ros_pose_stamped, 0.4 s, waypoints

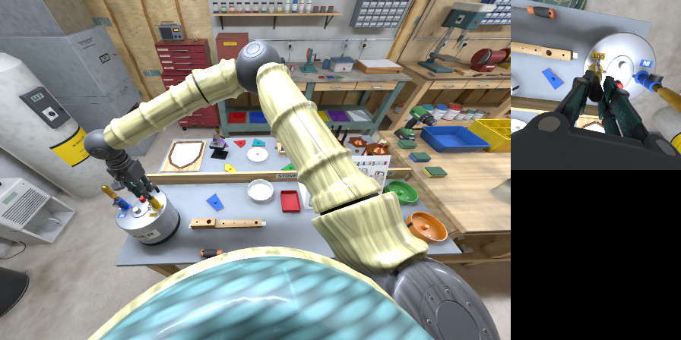R 632 251 314, 1 0 -100, 45 89 1, 20. Base. Head -20 48. Camera 124 -27 860, 63 -23 -74, -34 -94 0
pose: {position: {x: 0.6324, y: 0.2508, z: 0.3137}, orientation: {x: 0.232, y: 0.973, z: 0.002, w: 0.004}}
gripper: {position: 0.0195}
base: {forward: 0.0000, left: 0.0000, turn_left: 0.000}
head: {pan: -0.348, tilt: 0.838}

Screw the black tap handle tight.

pose: {position: {x: 0.6328, y: 0.2509, z: 0.3134}, orientation: {x: 0.607, y: 0.795, z: 0.002, w: 0.000}}
gripper: {position: 0.0163}
head: {pan: -0.346, tilt: 0.838}
